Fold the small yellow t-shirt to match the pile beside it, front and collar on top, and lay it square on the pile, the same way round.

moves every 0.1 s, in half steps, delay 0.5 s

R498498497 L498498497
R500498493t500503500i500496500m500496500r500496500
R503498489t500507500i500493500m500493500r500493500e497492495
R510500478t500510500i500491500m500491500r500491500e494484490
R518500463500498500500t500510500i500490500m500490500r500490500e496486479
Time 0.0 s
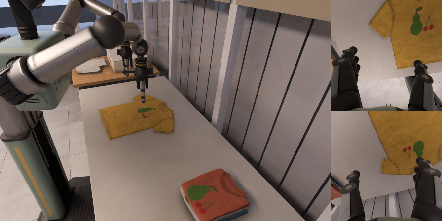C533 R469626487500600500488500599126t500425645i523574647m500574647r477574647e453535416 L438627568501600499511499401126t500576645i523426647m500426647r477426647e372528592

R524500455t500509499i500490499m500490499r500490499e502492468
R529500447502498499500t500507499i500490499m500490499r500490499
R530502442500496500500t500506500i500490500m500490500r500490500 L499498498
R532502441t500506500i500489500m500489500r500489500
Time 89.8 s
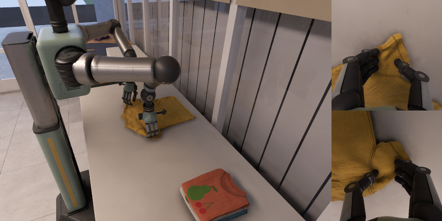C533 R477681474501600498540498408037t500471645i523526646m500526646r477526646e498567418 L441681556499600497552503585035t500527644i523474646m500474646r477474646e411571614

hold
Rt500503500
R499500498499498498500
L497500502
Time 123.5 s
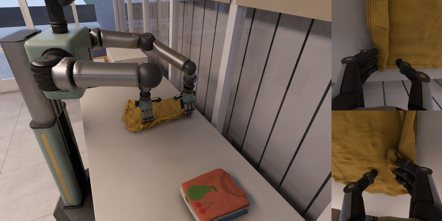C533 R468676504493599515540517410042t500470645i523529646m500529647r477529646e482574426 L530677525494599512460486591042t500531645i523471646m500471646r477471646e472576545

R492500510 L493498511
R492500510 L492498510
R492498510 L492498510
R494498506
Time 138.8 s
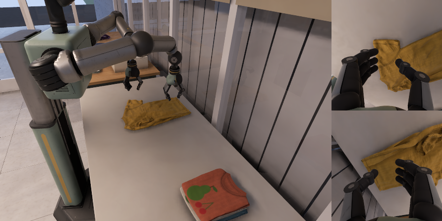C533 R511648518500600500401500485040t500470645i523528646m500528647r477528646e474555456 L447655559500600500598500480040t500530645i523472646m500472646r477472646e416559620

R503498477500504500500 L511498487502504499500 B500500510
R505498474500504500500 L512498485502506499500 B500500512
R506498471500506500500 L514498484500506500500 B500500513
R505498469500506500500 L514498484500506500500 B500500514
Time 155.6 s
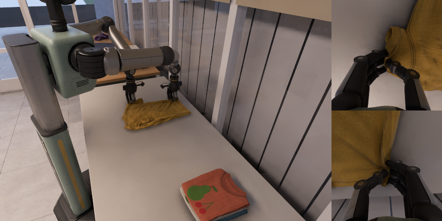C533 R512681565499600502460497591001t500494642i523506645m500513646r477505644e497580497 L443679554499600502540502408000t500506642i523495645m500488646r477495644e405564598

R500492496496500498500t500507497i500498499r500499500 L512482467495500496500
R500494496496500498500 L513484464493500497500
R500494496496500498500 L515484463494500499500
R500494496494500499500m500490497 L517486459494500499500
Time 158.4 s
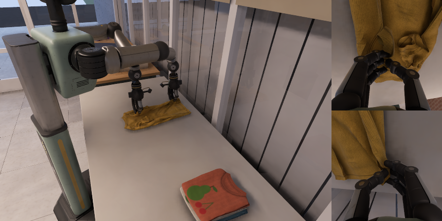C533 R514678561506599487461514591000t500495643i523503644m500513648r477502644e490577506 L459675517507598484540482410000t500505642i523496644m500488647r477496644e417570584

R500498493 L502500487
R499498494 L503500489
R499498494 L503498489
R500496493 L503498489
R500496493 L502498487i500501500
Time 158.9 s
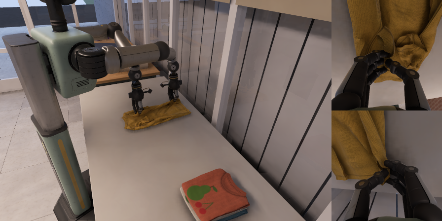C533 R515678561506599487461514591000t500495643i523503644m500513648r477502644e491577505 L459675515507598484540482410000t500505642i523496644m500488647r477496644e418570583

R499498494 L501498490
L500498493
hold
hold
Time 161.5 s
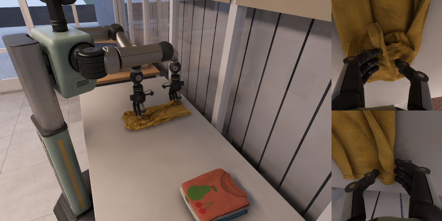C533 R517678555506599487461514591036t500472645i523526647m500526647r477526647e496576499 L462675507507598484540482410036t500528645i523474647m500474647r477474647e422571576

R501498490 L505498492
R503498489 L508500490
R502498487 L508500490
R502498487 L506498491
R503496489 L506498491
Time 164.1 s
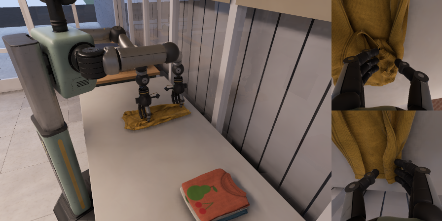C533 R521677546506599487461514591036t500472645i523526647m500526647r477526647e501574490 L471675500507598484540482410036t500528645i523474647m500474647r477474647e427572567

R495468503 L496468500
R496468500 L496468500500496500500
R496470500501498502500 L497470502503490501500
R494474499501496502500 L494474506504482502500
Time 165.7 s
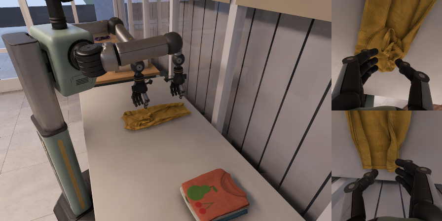C533 R519659545503600493452507588039t500471645i523528647m500528647r477528647e505560482 L463657511506600493572490431040t500530645i523472647m500472647r477472647e421561577

R493494488504496502500 L448492569503476505500e453468543
R494496490503496501500 L454494559503480505500e458468535
R494496490503496501500 L461496547502484503500
R496496493 L473498533502490503500
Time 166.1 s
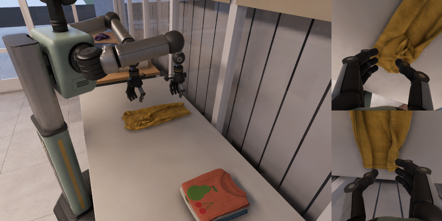C533 R519656543502600497449504586039t500471645i523528647m500528647r477528647e506558477 L453654524504600497583495445040t500530645i523472647m500472647r477472647e413555587

R497498495 L482500520501494502500
L491500508
hold
L497498499
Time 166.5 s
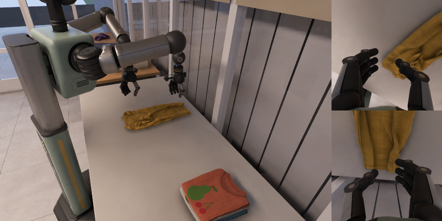C533 R517655541501600499445501584039t500471645i523528647m500528647r477528647e507557472 L443653538501600499591498460040t500530645i523472647m500472647r477472647e404550595

hold
hold
hold
hold
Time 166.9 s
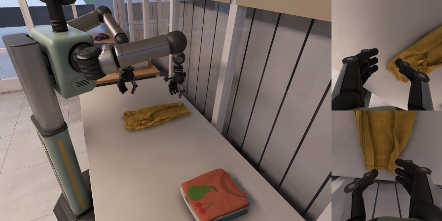C533 R517655540500600500445501584039t500471645i523528647m500528647r477528647e508557472 L440653542500600500593499463040t500530645i523472647m500472647r477472647e402550597

R497498502
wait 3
B500499496
B500497483
B499494466
B498492451
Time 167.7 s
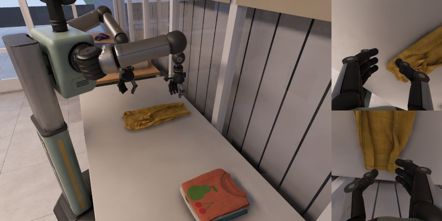C533 R517655541500600499445501584039t500471645i523528647m500528647r477528647e508557472 L440653542500600500593500463040t500530645i523472647m500472647r477472647e402550597

L501498494503500501500 B498490441
B498490437
B497490439
B498491446
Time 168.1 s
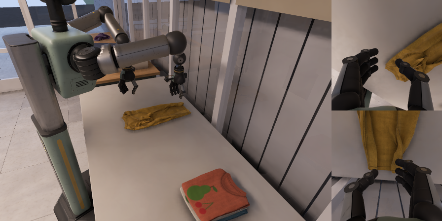C533 R521655533500600499450501586039t500471645i523528647m500528647r477528647e508557464 L444653538501600499591499458040t500530645i523472647m500472647r477472647e409550595

R495496503500498500500 B499493458
L497498502 B499496475
hold
hold
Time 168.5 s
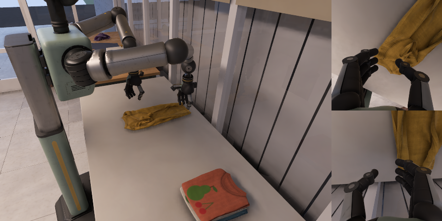C533 R530656499500600500466500594039t500471645i523528647m500528647r477528647e505557436 L456653519500600501582500443040t500530645i523472647m500472647r477472647e431549582

hold
hold
hold
R497498499500498500500 L499498503500498500500
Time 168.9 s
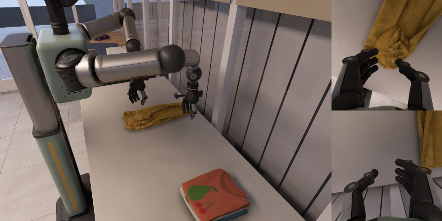C533 R533655484500600500474500596039t500471645i523528647m500528647r477528647e501557422 L460653510500600501577500436040t500530645i523472647m500472647r477472647e441549574

R497498502500494500500 L502498511500494500500
R499498506500488500500 L507500524500490500500
R501498509502482499500 L513500532497486499500
R500498512502476499500 L519500542497482499500
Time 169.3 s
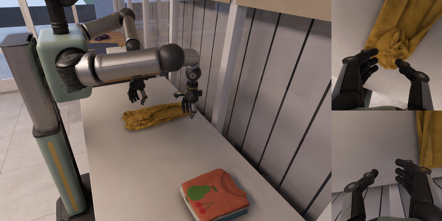C533 R532655485500600500473500596039t500471645i523528647m500528647r477528647e502557423 L460653511500600501577500436040t500530645i523472647m500472647r477472647e441549575

R500498512502472499500 L524500551500476500500
R500498516502466499500 L530500557498472501500
R500500519503464501500 L533500557497470499500
R499500522503464501500 L534502556497470499500
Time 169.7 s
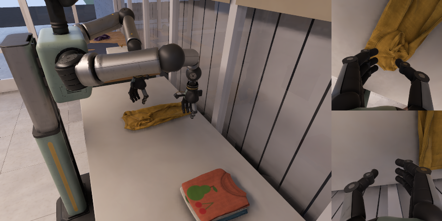C533 R533655486500600500465500594039t500471645i523528647m500528647r477528647e502557424 L462653515500600500581500441040t500530645i523472647m500472647r477472647e439550578

R500502523502462499500 L536502555497470499500
R501502525502462499500 L537502550499470498500
R499502524503462501500 L539504544500468500500
R499502524503464501500e497494533 L539504537498470501500
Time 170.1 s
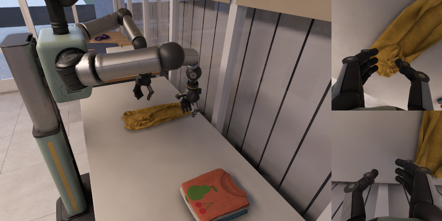C533 R533656489500600502443498582039t500471645i523528647m500528647r477528647e501557426 L469653526500600498591499459040t500530645i523472647m500472647r477472647e434552586

R500502526502464499500 L541504533497470499500
R498502527502462499500 L543504528499470498500
R496504528502462499500 L545504519499470498500e513508487
R495504531504464500500 L546506514498476501500
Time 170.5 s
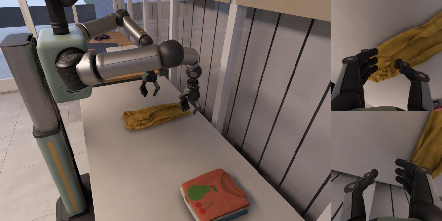C533 R534656495499600503422497563039t500471645i523528647m500528647r477528647e501556431 L478654538501600497598499481040t500530645i523472647m500472647r477472647e431554590

R497504530504464500500 L550508512498480501500
R495510531502462499500 L548514510498482501500
R496514535502462499500 L548518510498484501500
R495516538503464501500 L551522511497484499500
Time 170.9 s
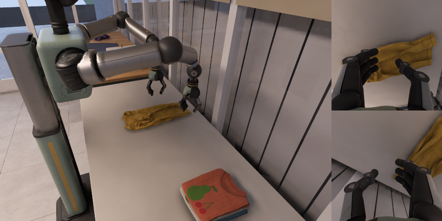C533 R534657501498600504408497538039t500471645i523528647m500528647r477528647e500555438 L488655544502600495600499504040t500530645i523472647m500472647r477472647e432556590

R496520540504464500500e494530544 L551524511497484499500
R493524542503464498500 L553528510500484500500
R493528542502464499500 L554530507500484500500
R495528541502464499500 L549530507498486501500
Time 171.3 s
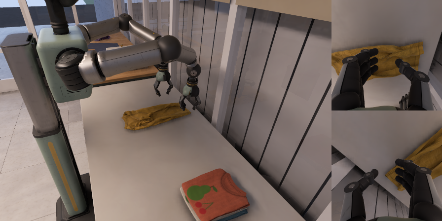C533 R533660508497600505401496511039t500471645i523528647m500528647r477528647e499556445 L499658546501600494598501518040t500530645i523472647m500472647r477472647e437560584

R493524539504468500500e485540544 L545526508498486501500
R492522533503474501500 L538522505499488498500
R494516525502482499500 L527518502499492498500
R496508517501488497500 L518510503500494500500
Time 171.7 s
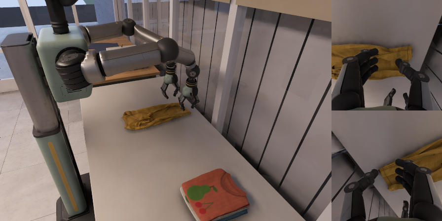C533 R532665518495600506402496483039t500471645i523528647m500528647r477528647e497561455 L511665548501600492595502530040t500530645i523472647m500472647r477472647e444566575

R495506508502492499500 L510504501
hold
hold
R497498499
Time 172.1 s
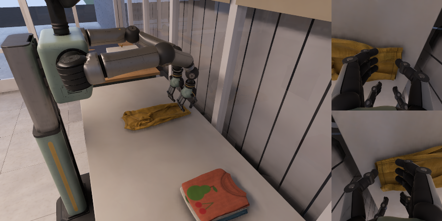C533 R532670525494600507407497463039t500471645i523528647m500528647r477528647e494567463 L520671549500600491592503538040t500530645i523472647m500472647r477472647e448573565

L496498500
hold
hold
R498498497 L494500499
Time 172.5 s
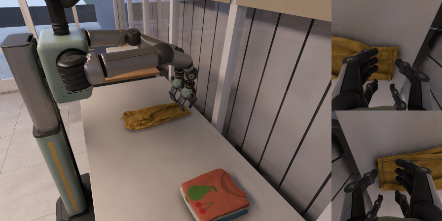C533 R532672526494600507408497460039t500471645i523528647m500528647r477528647e494568465 L522671549500600491592503539040t500530645i523472647m500472647r477472647e450574562

R497498495 L493500500
hold
hold
hold
R496504498 L494504499
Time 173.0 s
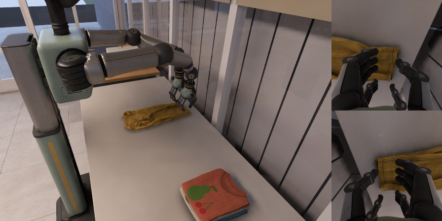C533 R532672527494600507408497460039t500471645i523528647m500528647r477528647e494568465 L522671550500600491592503539040t500530645i523472647m500472647r477472647e450574562

R496512498 L493510497
R496516498 L493514497
R493514497 L494514499
R493514497 L493514500
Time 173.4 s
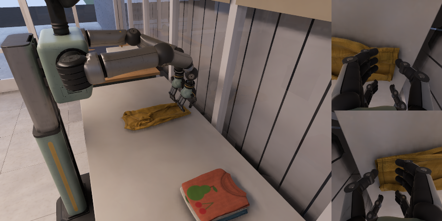C533 R532672526494600507408497460039t500471645i523528647m500528647r477528647e494568464 L521672550500600491592503540040t500530645i523472647m500472647r477472647e450574562

R495514496 L492514498
R495514496 L493514497
R496512498 L494512499
R496508498 L494508499
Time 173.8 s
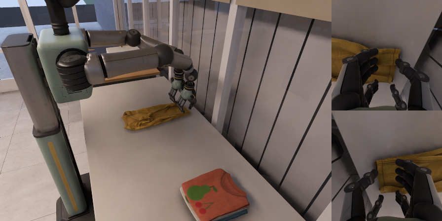C533 R531675526494600507408497460039t500471645i523528647m500528647r477528647e494570464 L521675549500600491592503539040t500530645i523472647m500472647r477472647e450576562

hold
hold
hold
R497498499
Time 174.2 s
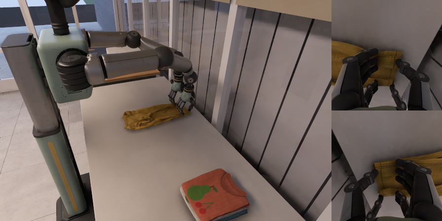C533 R531678526494600507408497460039t500471645i523528647m500528647r477528647e494572465 L521678549500600491592503540040t500530645i523472647m500472647r477472647e450578562

R497500499 L497500499
R497504499 L497502499
R497504499 L494504499
R496504498 L494504499
R496504498 L494504499
R497504499
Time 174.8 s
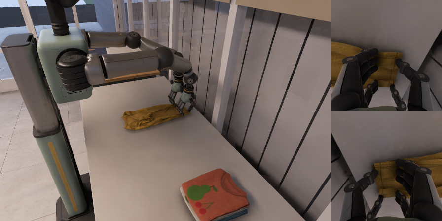C533 R531679526494600507408497460039t500471645i523528647m500528647r477528647e494572465 L521678549500600491592503540040t500530645i523472647m500472647r477472647e450579562

R497504499 L494502499
hold
L497502499
L497502499t500500499
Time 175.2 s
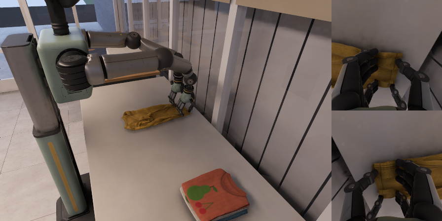C533 R531680526494600507408497460040t500471645i523528647m500528647r477528647e494573465 L521679549500600491592503540040t500530645i523472647m500472647r477472647e450579561

Rt500499500
hold
Ri500500499
Rm500501500
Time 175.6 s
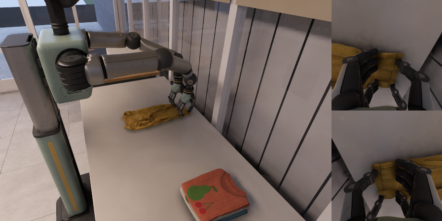C533 R531680526494600507408498460040t500471645i523528647m500528647r477528647e493574465 L521680549501600491592503540039t500530645i523472647m500472646r477472647e450580561

hold
R496502498t500501500m500499500r500499500 L494502499t500498501i500502500m500501500r500502500
R493504497t500506499i500497500m500497500r500497499 L492502498t500496500i500503499m500502500r500503499
Rt500511497i500495499m500494499r500494498 L492502498t500491498i500506498m500505499r500506498
R493502497t500513496i500494499m500493498r500493498 L492504498t500487497i500508498m500507499r500508498
R492502495t500511497i500494499m500493499r500494499 L492502498i500507499m500506499
R493502497i500495500r500495500 L492502498t500491498i500506500m500505500r500505500
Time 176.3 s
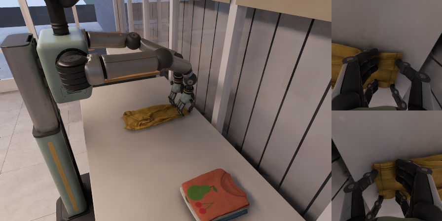C533 R531680526494600507408498460040t500470645i523528646m500528646r477528647e493574465 L521680549501600491592503540039t500529644i523472647m500473646r477472647e450580561

R493502497t500505499i500495500m500495500r500496500 Lt500493499i500505500m500505500r500505500
R493502497t500505500i500495500m500495500r500496500 L493502497i500504500m500505500r500505500
R493502497m500495500r500496500 L493502497t500495499i500504499m500506499r500505499
Rt500505500i500496500m500495500r500496500 L492502498t500495499i500504499r500505499
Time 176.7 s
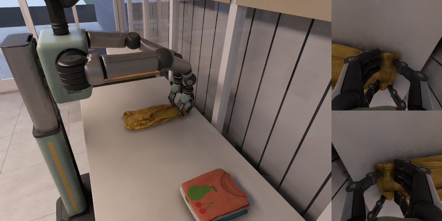C533 R530680526494600507408497460023t500482642i523523645m500522645r477521645e494574465 L520680549501600491592503540023t500519642i523480645m500479645r477479645e449579563

R496502498t500505499i500496500m500495500r500496500 L492502498i500504500m500505500
R495504496t500505499i500496500m500495500r500496500 L492502498t500496499i500503500m500504500r500504500
R495504496t500505498i500496499m500495499 L493502497t500496499i500503500m500504500
R493502497t500505498i500496499m500495499r500497499 L493504497t500495499m500504499r500503500
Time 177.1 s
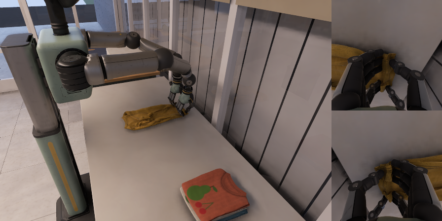C533 R529681525494600507408497460014t500486642i523518645m500518645r477516645e494573464 L519680548501600491592503540013t500514642i523485645m500483645r477484645e449579563

Rm500495499r500497499 L492504498i500502500m500505499r500503500
R493504497t500505499i500497500 L491504496t500495499i500502500
R493502497 L491504496m500505499r500503499
R492502495t500506499 L491504496t500494498i500502499m500505499r500503499
